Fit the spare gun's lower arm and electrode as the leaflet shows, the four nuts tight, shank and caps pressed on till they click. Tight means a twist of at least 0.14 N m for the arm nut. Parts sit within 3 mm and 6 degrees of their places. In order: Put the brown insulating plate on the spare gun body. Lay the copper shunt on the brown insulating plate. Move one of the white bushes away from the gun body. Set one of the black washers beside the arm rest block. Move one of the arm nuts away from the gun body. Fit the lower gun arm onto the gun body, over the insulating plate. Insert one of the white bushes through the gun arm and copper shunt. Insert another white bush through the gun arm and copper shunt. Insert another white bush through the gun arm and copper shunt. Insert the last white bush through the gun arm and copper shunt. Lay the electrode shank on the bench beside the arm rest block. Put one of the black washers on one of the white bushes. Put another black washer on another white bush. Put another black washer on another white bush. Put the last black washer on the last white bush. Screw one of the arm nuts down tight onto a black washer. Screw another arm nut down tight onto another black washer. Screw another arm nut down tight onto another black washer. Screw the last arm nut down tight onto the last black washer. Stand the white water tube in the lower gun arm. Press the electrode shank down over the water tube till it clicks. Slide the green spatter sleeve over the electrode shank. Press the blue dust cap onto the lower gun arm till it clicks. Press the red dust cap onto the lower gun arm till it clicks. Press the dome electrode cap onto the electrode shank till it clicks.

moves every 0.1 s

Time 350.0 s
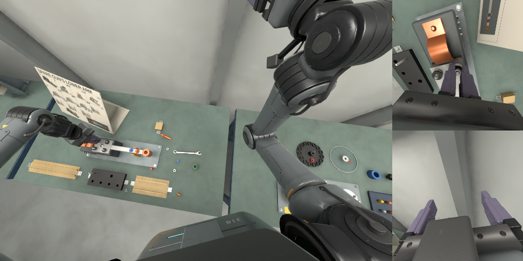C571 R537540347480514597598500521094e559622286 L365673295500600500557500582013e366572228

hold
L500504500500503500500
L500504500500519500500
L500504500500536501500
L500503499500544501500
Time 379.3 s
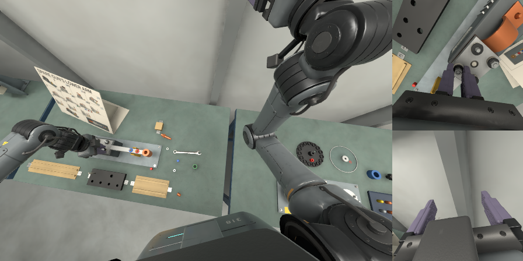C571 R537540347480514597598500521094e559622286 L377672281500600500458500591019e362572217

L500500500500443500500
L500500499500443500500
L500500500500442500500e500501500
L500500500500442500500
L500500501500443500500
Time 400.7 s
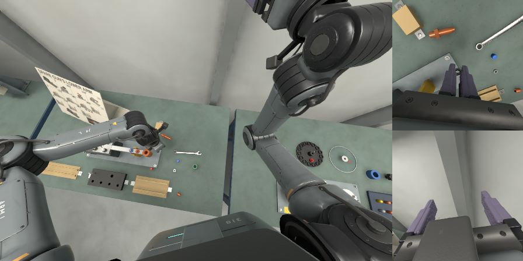C571 R537541347480514597598500521094e559623286 L448679288500600501572500430012e388579259

L475463499499458500500e479471484
L474471498499457500500e482474484
L474477498500456500500e484477484
Re501500500 L474481499500456500500e485483482
L474485499500456500500e486487481
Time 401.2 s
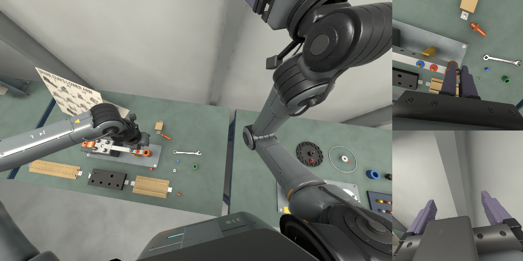C571 R537541347480514597598500521094e559623286 L434663287500600501600500505012e378566249

L474488498499456500500e487486482
L474490498500456500500e489490482
L473492498500456500500
L474493499500457500500
L474495499499457500500
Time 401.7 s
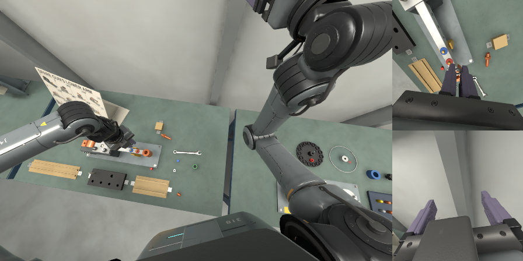C571 R537541347480514597598500521094e559623286 L420657287500600501563499578012e371563238

L474497498499456500500e490500482
L473497498500456500500e493492484
L473498499500456501500e493493485
L474500499500456501500e494500486
L475502498500456500500e493504484
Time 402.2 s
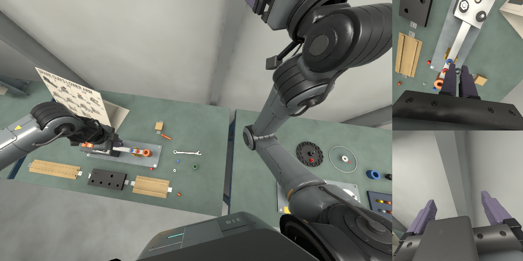C571 R537541347480514597598500521094e559623286 L405656286500600500483500599012e366562229

L474501498500456500500e495504486
L473503498500456500500e495504486
L474503499500457500500
L474504498500457500500
L474505498500456500500
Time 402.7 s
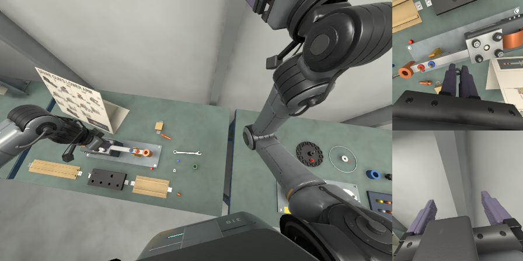C571 R537541347480514597598500521094e559623286 L391658285500600500416500554012e364564222

L474506498500456500500
L474506499500456500500
L474507499500456500500e497502493
L474508498500456500500e498501494
L474509498500457500500e498503495
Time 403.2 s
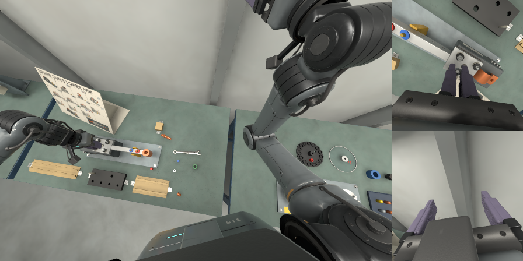C571 R537541347480514597598500521094e559623286 L376662284500600500404500472012e362566217

L474511499500457500500
L475513499500459501500
L478513499500464501500
L486513499500476500500
L494511499501489500500
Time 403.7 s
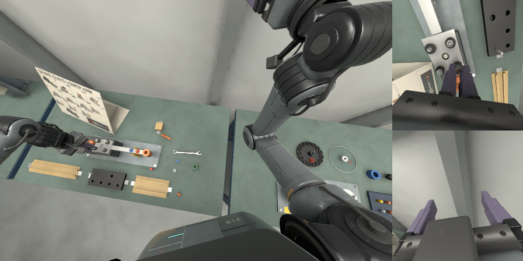C571 R537541347480514597598500521094e559623286 L364668284500600500443500418012e362570217

L499506500
L500502500
hold
hold
L500501500499500500500
L500502500
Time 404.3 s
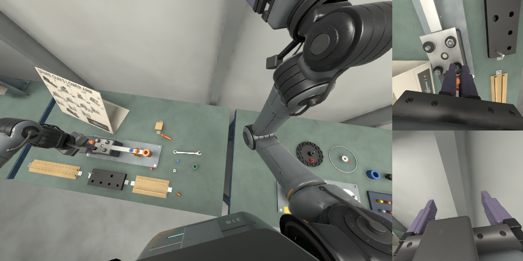C571 R537541347480514597598500521094e559623286 L364670284500600500445500416012e362570217

L500503500
L500504500
L500504500
L501504500
L500503500
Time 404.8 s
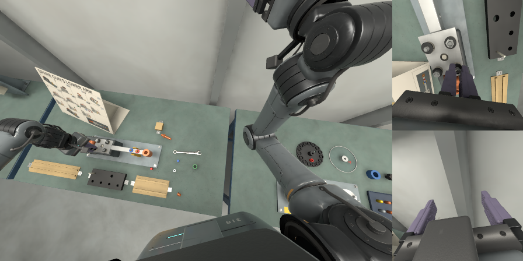C571 R537541347480514597598500521094e559623286 L364672284500600500445500416012e362571218

hold
hold
L500500500500524500500
L500500500500549500500
L500500500500557500500
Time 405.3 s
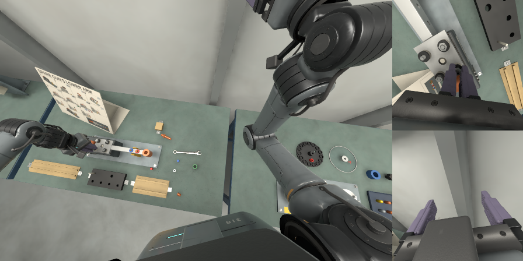C571 R537541347480514597598500521094e559623286 L364672284500600500419500441012e362571218

L500500500500558500500e500496502
L500500500500558500500
L500500500500558500500
L500500500500558500500e500494503
L500500500499558500500
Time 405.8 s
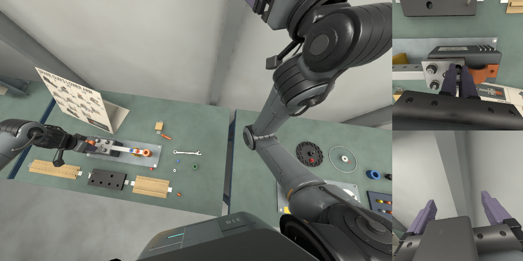C571 R537541347480514597598500521094e559623286 L364673284500600500411500545012e363569218

L500500500499558500500
L500500500500558500500
L501500500500558500500e500494502
L501500500500558500500
L501500500500558500500
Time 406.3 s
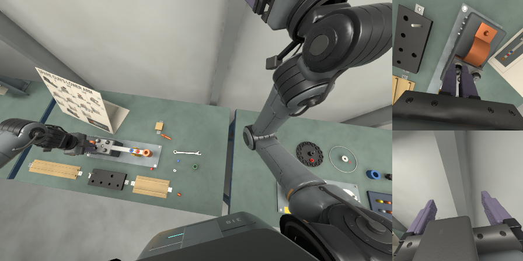C571 R537541347480514597598500521094e559623286 L364673284500600500501500600012e363566220

L501500499499558500500
L501500499499558500500
Re499500500 L501500499499558499500e500503499
L501500499499558499500
L500500499500558500500
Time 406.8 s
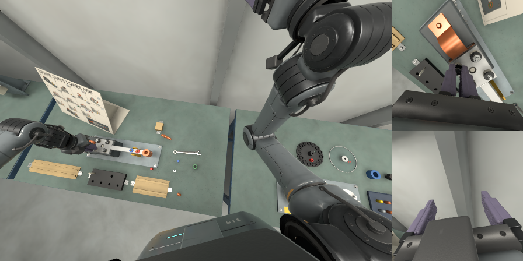C571 R537541347480514597598500521094e559623286 L364673284500600500590500544012e363566220

L500500499500558500500
Re501500500 L500500499499558500500e500500500
L500500499499558499500
Re500500500 L500500499499558499500e500502499
L500500499500558500500
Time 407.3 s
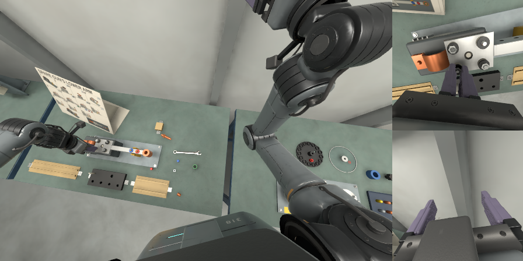C571 R537541347480514597598500521094e559623286 L364673284500600500580500440012e363566220

L500500499500554500510
L500500499500534500507
hold
hold
L500499499499500500500
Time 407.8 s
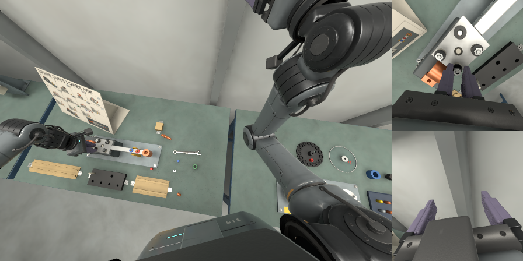C571 R537541347480514597598500521094e559623286 L364673284500600500539500408020e363566220

hold
L500500501500496500500
L500501500500475500500
L500500500500454500500
L500500500500445500500
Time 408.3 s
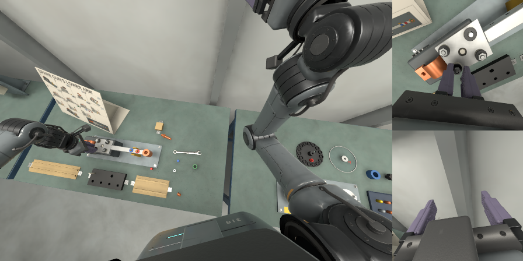C571 R537541347480514597598500521094e559623286 L364673284500600500569500428019e363567220

L499500500500443500500e500503497
L500500500500443501500
L500500500500443501500
L500500500500443500500
L500500500500442500500e500502498
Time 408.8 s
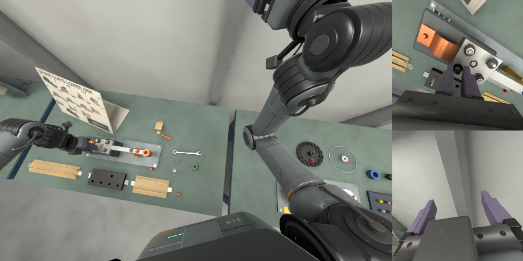C571 R537541347480514597598500521094e559623286 L364673283500600499596500527019e363570219

L500500501500442500500
L500500501500443500500
L500500499500443501500
L500500499500443501500
L500500500500443500500e500501500
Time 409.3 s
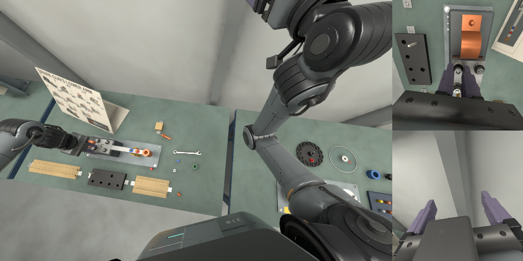C571 R537541347480514597598500521094e559623286 L364672283500600500520500598019e362572217

L500500500500443500500
L500500501500443500500
L500501500500443500500
L500500500500443500500
L500499500500443500500
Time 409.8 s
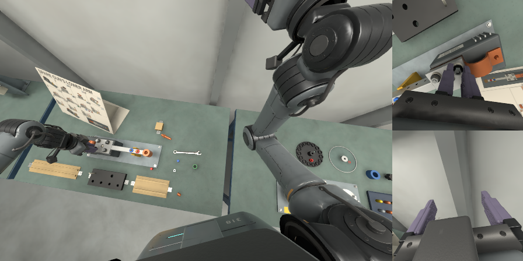C571 R537541347480514597598500521094e559623286 L364673284500600500422500563019e362574217

L500500500500442500500e500501499
L500500500500442500500
L500500500500443500500
L500500499500443500500
L500500500500443500500
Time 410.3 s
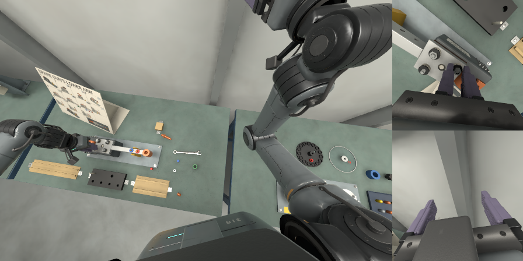C571 R537541347480514597598500521094e559623285 L364673283500600500408500460019e362576216

L500500500500447500481e500501501
L500500500500467500500
L500499501500488500500
L500500500
hold
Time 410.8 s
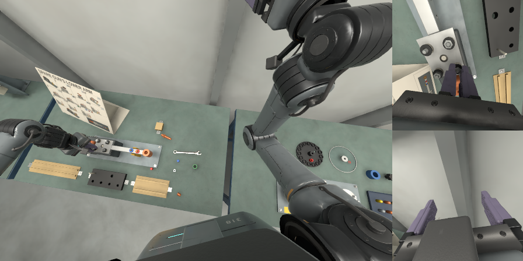C571 R537541347480514597598500521094e559623286 L364673284500600500440500420012e363576216

hold
L500500499500504500500
L500500499500525500500
L500500500500546500500
L500500500500555500500
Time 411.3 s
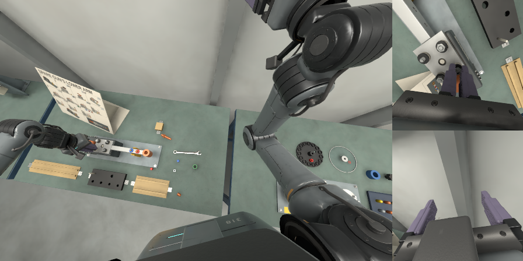C571 R537541347480514597598500521094e559623286 L364673284500600500415500447012e363576216

L500501500500557500500
L500501499500557500500e500495502
L500501499500557500500
L500501499499558500500
L500501499499558500500
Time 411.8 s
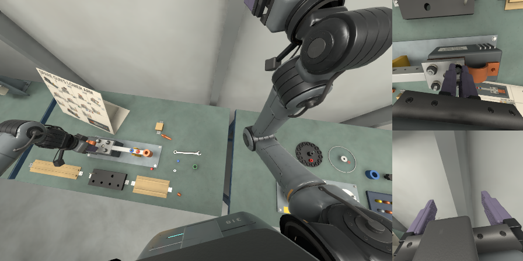C571 R537542347480514597598500521094e559624285 L364674284500600500413500550012e363575217

L500501499500557500500e499495503
L500501499500557500500
L500501499500557500500
L500501499500557500500
L500501499500557500500
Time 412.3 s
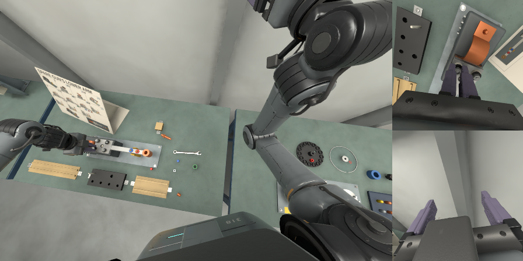C571 R537540347480514597598500521094e559622286 L364672284500600500504500600012e362571217

L500501500499557500500e501495505
L500501499499558500500
L500501499500558500500
L500501499500557500500
L500501499500557500500e500495503
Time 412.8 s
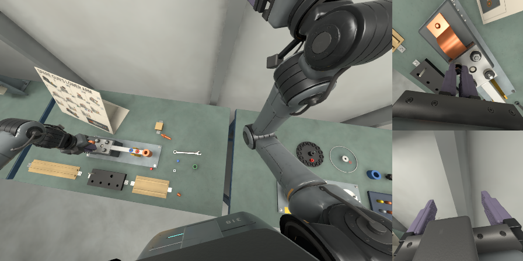C571 R537540347480514597598500521094e559622286 L364672284500600500591500542012e363569218

L500501499500557500500
L500501499500557500500
L500501499500557500500
L500501499500557500500e500493503
L500501499499557500500
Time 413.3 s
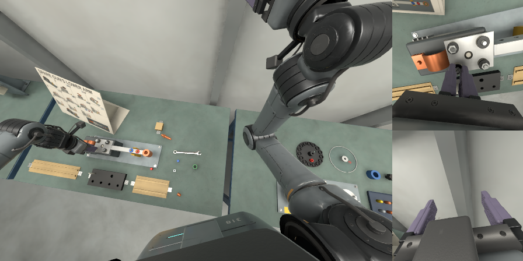C571 R537541347480514597598500521094e559623286 L364673284500600500580500439012e363567219

L500501499499554500510
L500501499500534500507
hold
hold
hold
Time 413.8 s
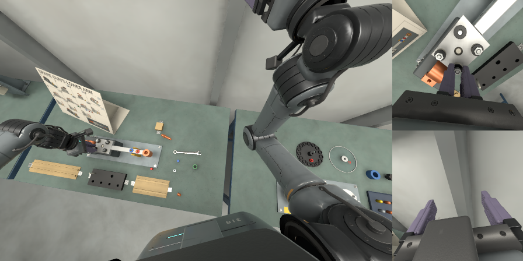C571 R537541347480514597598500521094e559623285 L364673283500600500539500408019e363566220

hold
L500499501500500500500
L500499501
hold
hold
hold
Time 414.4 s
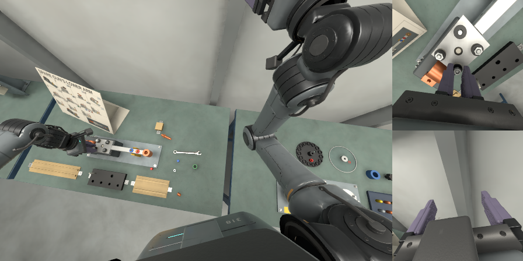C571 R537541347480514597598500521094e559623286 L364673284500600500539500408019e363566220

L500500500500476500500
L500500500500451500500
L500500500500443500500
L500500500500443500500e499503499
L500500500500443500500
